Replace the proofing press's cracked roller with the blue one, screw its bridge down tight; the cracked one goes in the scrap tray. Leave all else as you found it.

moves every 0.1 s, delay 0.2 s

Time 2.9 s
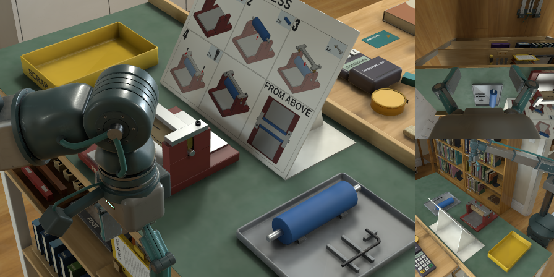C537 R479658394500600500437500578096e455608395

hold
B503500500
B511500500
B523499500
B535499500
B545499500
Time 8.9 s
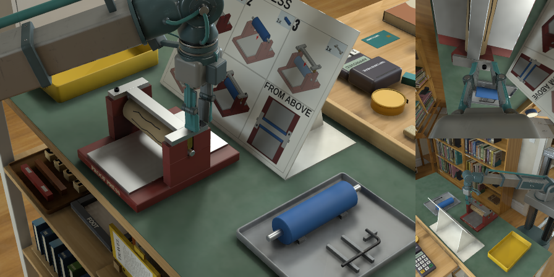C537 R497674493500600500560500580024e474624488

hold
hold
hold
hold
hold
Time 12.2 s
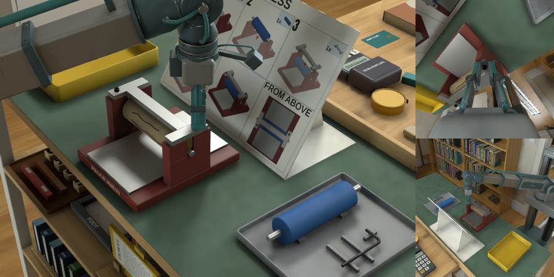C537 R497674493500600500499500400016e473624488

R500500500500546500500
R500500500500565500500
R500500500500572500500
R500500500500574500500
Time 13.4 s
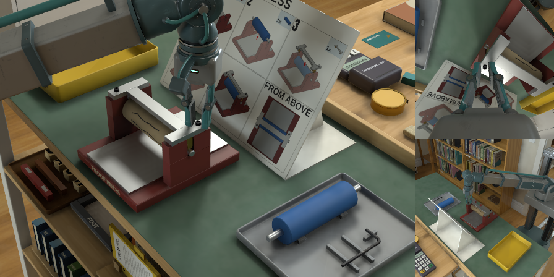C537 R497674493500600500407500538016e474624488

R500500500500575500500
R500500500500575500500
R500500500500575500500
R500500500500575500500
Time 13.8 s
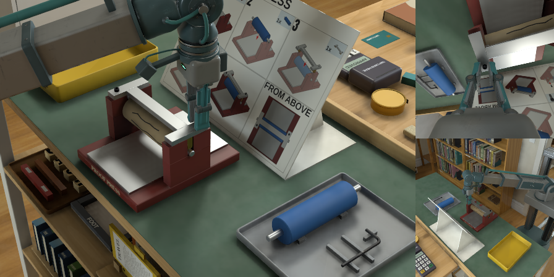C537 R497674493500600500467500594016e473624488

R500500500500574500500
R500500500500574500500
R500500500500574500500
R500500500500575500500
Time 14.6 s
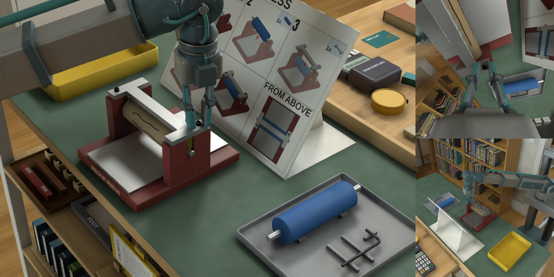C537 R497674493500600500597500523016e474624488

R500500500500574500500
R500500500500574500500
R500500500500571500500
R500500500500552500500
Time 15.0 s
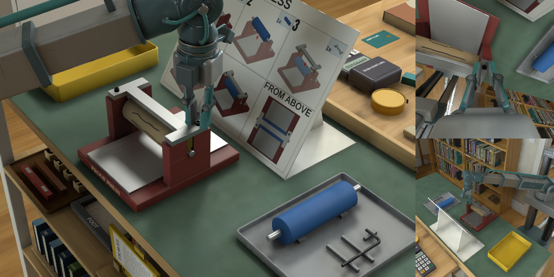C537 R497674493500600500583500444016e473624488

hold
R500500500500511500500
R500500500500503500484
hold
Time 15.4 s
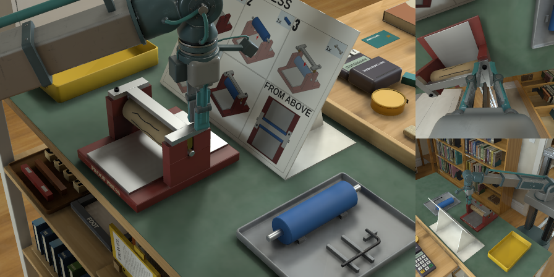C537 R497674493500600500541500409016e473624488

hold
hold
hold
hold
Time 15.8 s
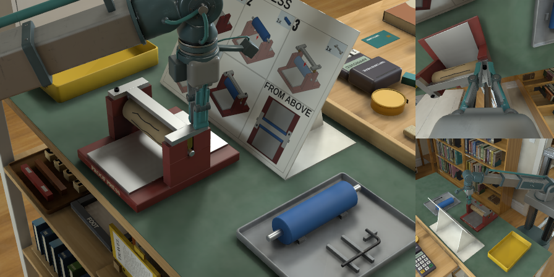C537 R497674493500600500540500408009e473624488

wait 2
R500500500500477500500
R500500500500453500500
R500500500500435500500
R500500500500428500500
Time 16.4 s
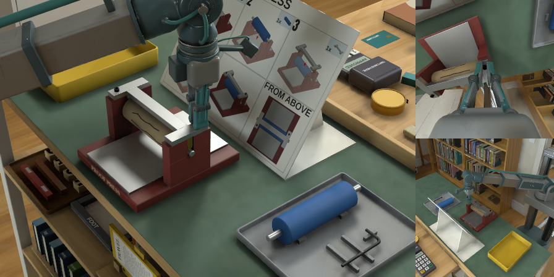C537 R497674493500600500544500410008e473624488

R500500500500426500500
R500500500500425500500
R500500500500425500500
R500500500500426500500
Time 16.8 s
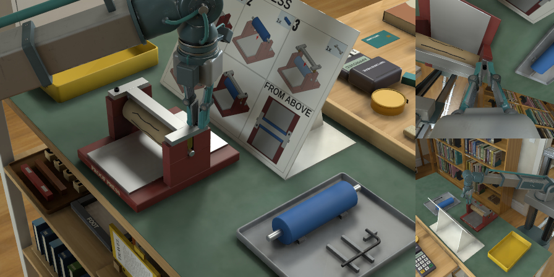C537 R497674493500600501594500465008e473624488

R500500500500426500500
R500500500500426500500
R500500500500425500500
R500500500500425500500
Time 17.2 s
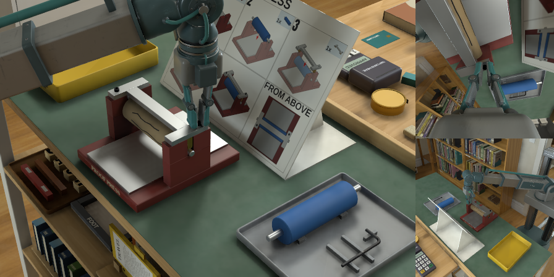C537 R497674493500600500589500546008e474624488

R501500500500425500500
R501500500500425500500
R501500500500425500500
R501500500500425500500
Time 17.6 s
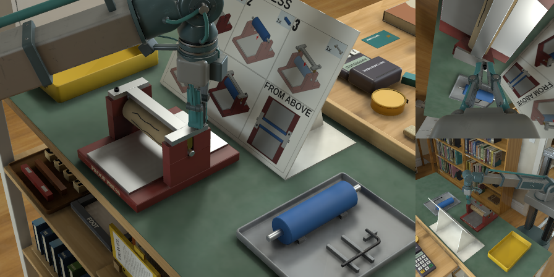C537 R497674493499600500525500597008e474624488

R501500500500426500500
R500500500500426500500
R500500500500426500500
R500500500500425500500
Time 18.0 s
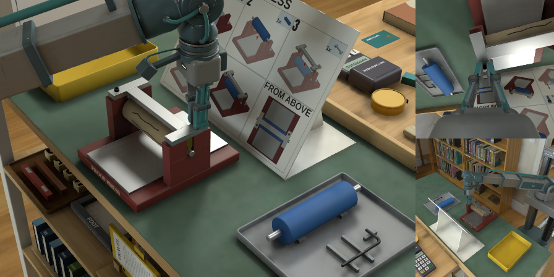C537 R497674493499600500445500584008e474624488

R500500500500425500500
R500500500501425500500
R500500500501425500500
R500500500500425500500
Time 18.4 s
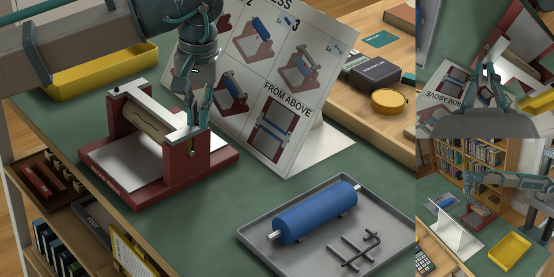C537 R497674493500600499401500515008e474623489

R500500500500425500500
R500500500500426500500
R500500500500426500500
R500500500500429500500
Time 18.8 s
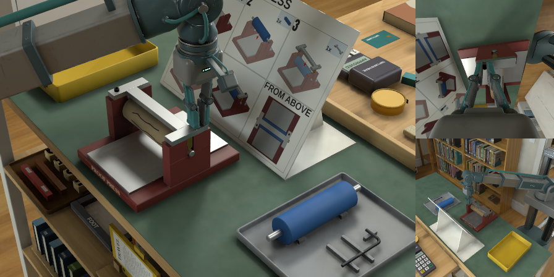C537 R497673493500600500423500437008e473623488

R500500500500448500500
R500500500500471500510
R500500500500489500508
hold
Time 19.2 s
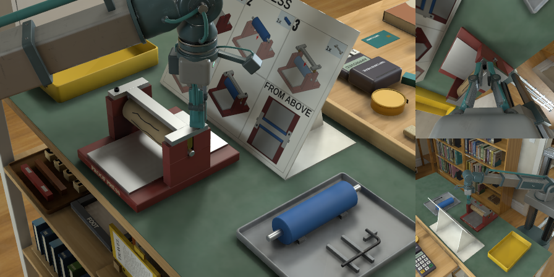C537 R497673493500600500489500401008e473623488

hold
hold
hold
hold
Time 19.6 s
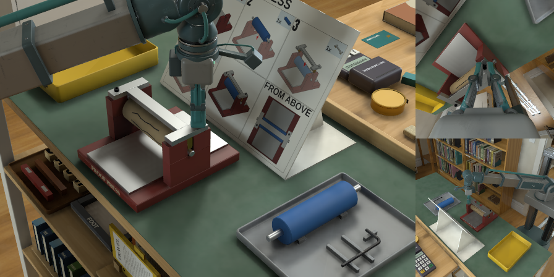C537 R497673493500600500499500400008e473623488

hold
hold
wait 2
R500500500500523500500
R500500500500546500500
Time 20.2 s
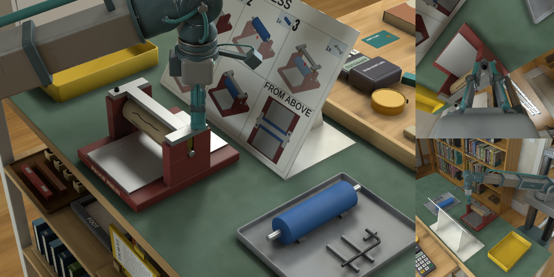C537 R497673493500600500499500400016e473623488

R500500500500565500500
R500500500500572500500
R500500500500574500500
R500500500500575500500
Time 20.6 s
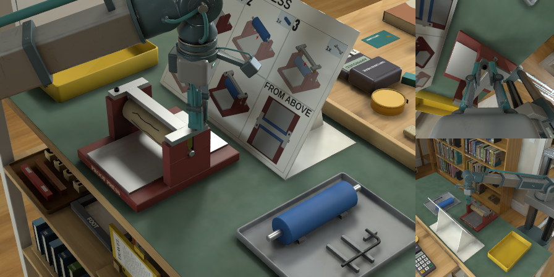C537 R497673493500600500461500408016e473623488

R500500500500575500500
R500500500500575500500
R500500500500574500500
R500500500500574500500
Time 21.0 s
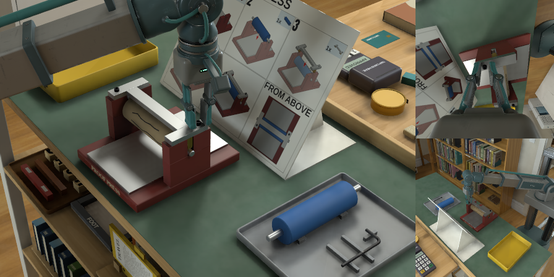C537 R497673493500600500406500467016e473623488

R500500500500574500500
R500500500500575500500
R500500500500575500500
R500500500500575500500
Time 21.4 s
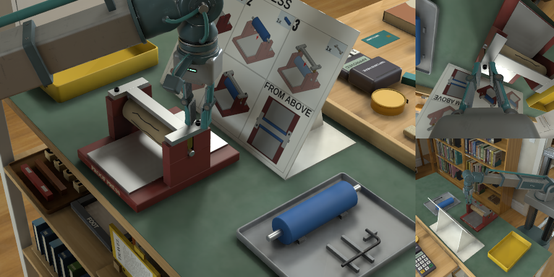C537 R497673493500600500412500547016e474623488

R500500500500575500500
R500500500500575500500
R500500500500575500500
R500500500500574500500
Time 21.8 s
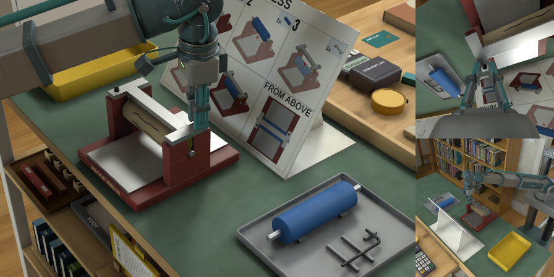C537 R497673493500600500477500597016e474623488

R500500500500574500500
R500500500500574500500
R500500500500575500500
R500500500500575500500
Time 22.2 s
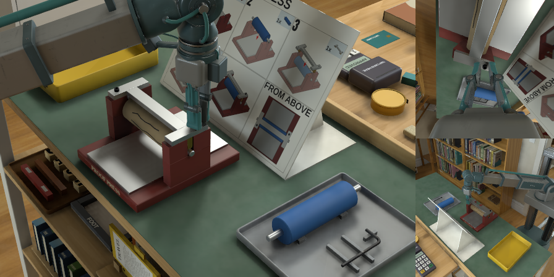C537 R497673493500600500556500583016e474623488

R500500500500575500500
R500500500500575500500
R500500500500575500500
R500500500500574500500
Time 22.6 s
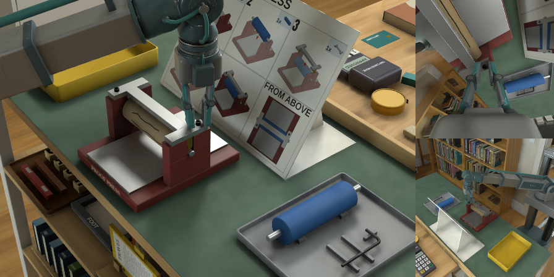C537 R497673493500600500599500513016e474623488

R500500500500574500500
R500500500500571500500
R500500500500552500500
hold
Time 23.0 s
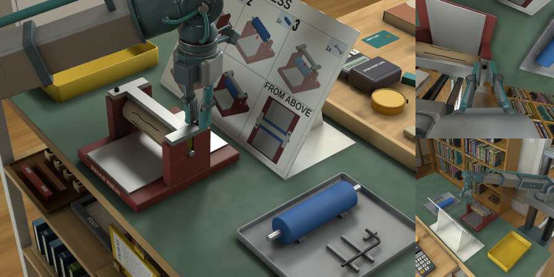C537 R497673493500600500576500435016e474623488

hold
R500500500500503500484
hold
hold
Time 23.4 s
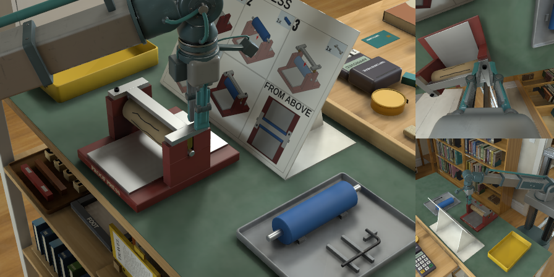C537 R497673493500600500540500409016e473623488

hold
hold
hold
hold
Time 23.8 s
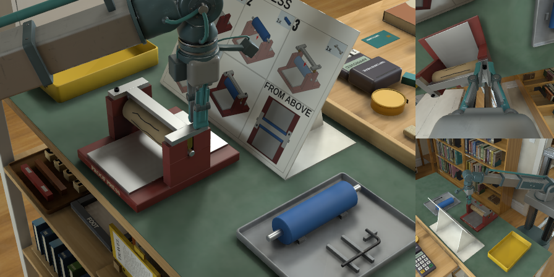C537 R497673493500600500540500408009e473623488

hold
R500500500500477500500
R500500500500453500500
R500500500500435500500
R500500500500428500500
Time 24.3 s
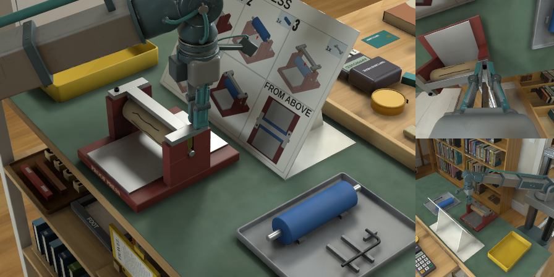C537 R497673493500600500550500413009e473623488

R500500500500426499500
R500500500500425500500
R500500500500425500500
R500500500500426500500
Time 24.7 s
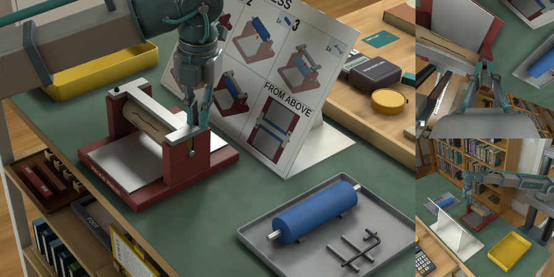C537 R497673493500600500597500475009e474623488

R500500500500426500500
R500500500500426500500
R500500500500425500500
R500500500500425500500
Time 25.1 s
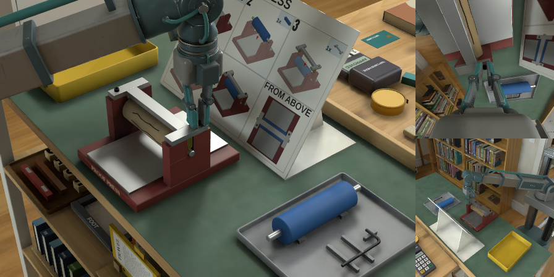C537 R497673493500600500584500555009e474623488

R500500500500425500500
R500500500500425500500
R500500500500425500500
R500500500500426500500
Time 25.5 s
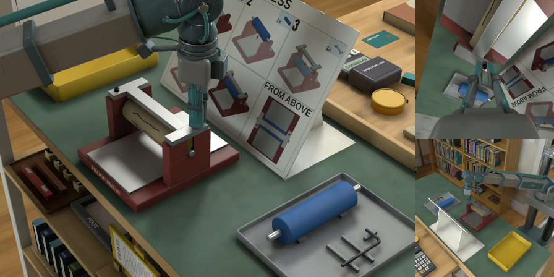C537 R497673493500600500515500599009e474623488

R500500500500426500500
R500500500500426500500
R500500500500425500500
R500500500500425500500
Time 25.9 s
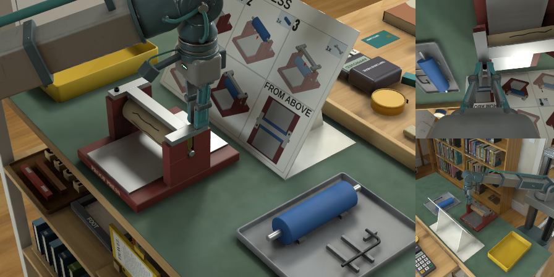C537 R497673493500600500437500578009e473623488

R500500500500425500500
R500500500500425500500
R500500500500425500500
R500500500500425500500
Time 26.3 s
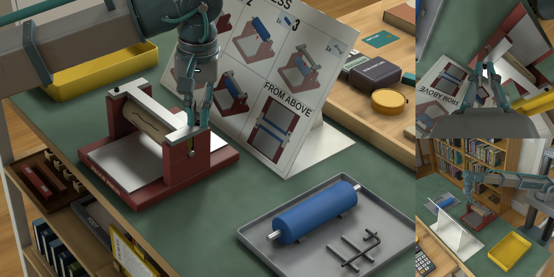C537 R497673493500600500400500505009e473623488

R500500500500426500500
R500500500500426500500
R500500500500426500500
R500500500500429500500
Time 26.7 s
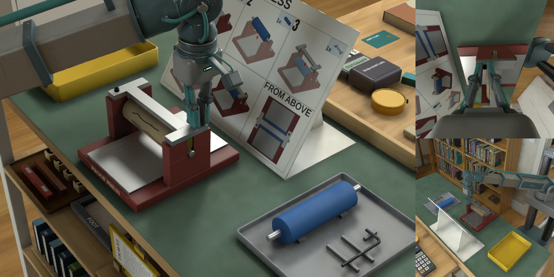C537 R497673493500600500430500429009e473623488

R500500500500448500500
R500500500500471500510
R500500500500489500507
hold
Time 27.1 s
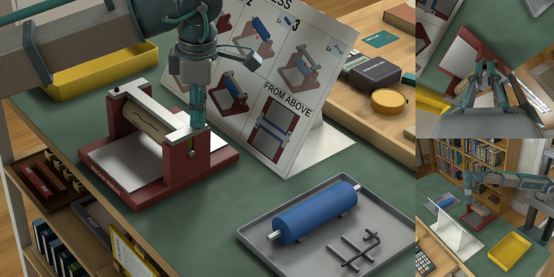C537 R497673493500600500493500400009e473623488

hold
hold
hold
R500500500500523500500
R500500500500546500500
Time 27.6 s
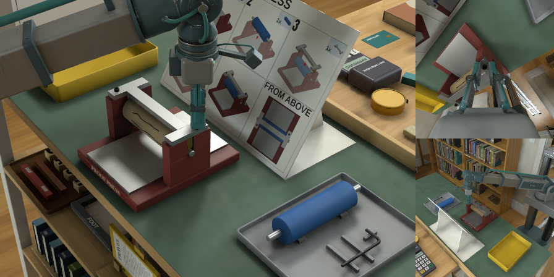C537 R497673493500600500499500400016e473623488

R500500500500565500500
R500500500500572500500
R500500500500574500500
R500500500500575500500
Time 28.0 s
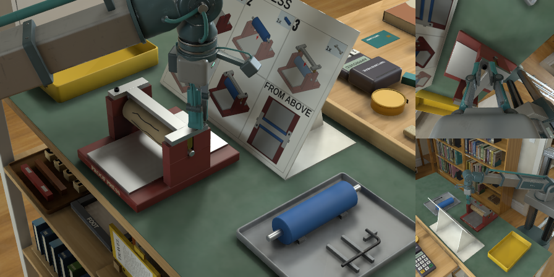C537 R497673493500600500461500408016e473623488

R500500500500575500500
R500500500500575500500
R500500500500574500500
R500500500500574500500
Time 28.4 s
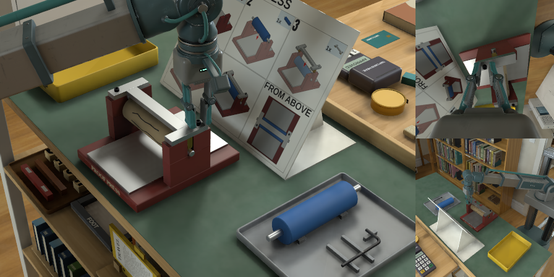C537 R497673493500600500406500467016e473623488

R500500500500574500500
R500500500500575500500
R500500500500575500500
R500500500500575500500
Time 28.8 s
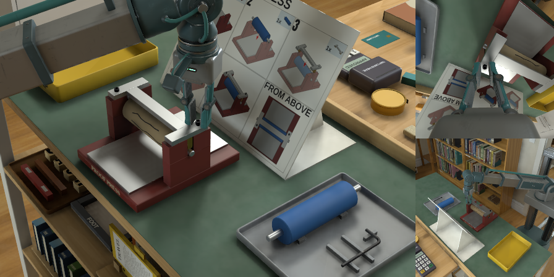C537 R497673493500600500412500547016e473623488

R500500500500575500500
R500500500500574500500
R500500500500574500500
R500500500501574500500
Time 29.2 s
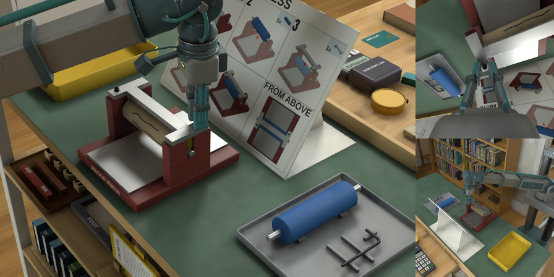C537 R497673493500600500477500597016e473623488

R500500500501575500500
R500500500500575500500
R500500500500575500500
R500500500500575500500
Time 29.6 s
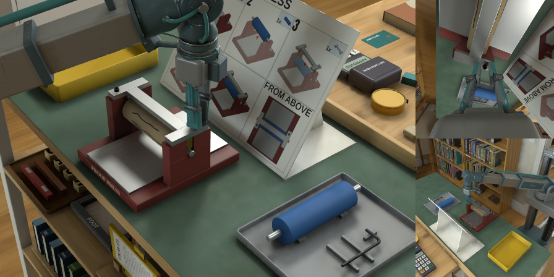C537 R497673493500600500556500583016e474623488

R500500500500575500500
R500500500500575500500
R500500500500574500500
R500500500500574500500
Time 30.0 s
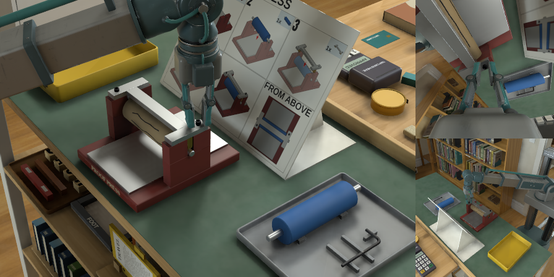C537 R497673493500600500599500513016e473623488

R500500500500574500500
R500500500500571500500
R500500500500552500500
hold
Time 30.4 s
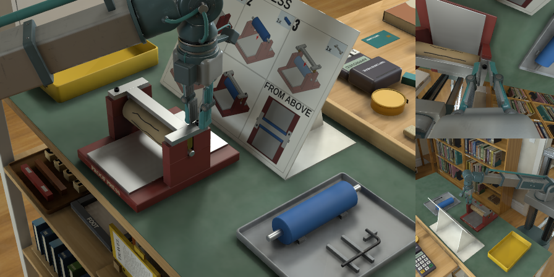C537 R497673493500600500576500435016e473623488

hold
R500500500500503500484
hold
hold
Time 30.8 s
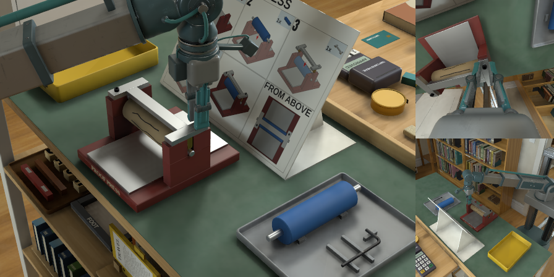C537 R497673493500600500541500409016e473623488

hold
hold
hold
hold
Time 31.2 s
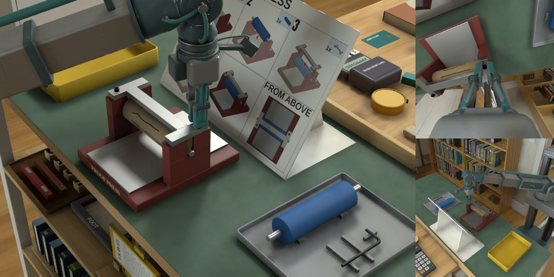C537 R497673493500600500540500408008e473623488

hold
R500500500500477500500
R500500500500454500500
R500500500500435500500
R500500500500428500500
